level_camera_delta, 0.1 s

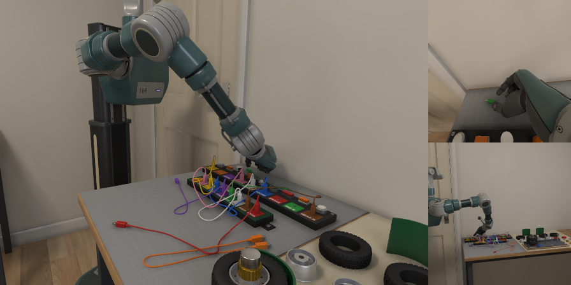R 138 256 853, -23 68 70, 95 -1 32, 7, tips 15 31 125, 16 63 125, 6 44 74, -10 40 66, -21 39 59. Base. Camera 293, 1 21 98, 100 -3 0

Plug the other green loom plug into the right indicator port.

R499502505499500500499t500500500i500500500m499500500r500500500l500500500 B500500500
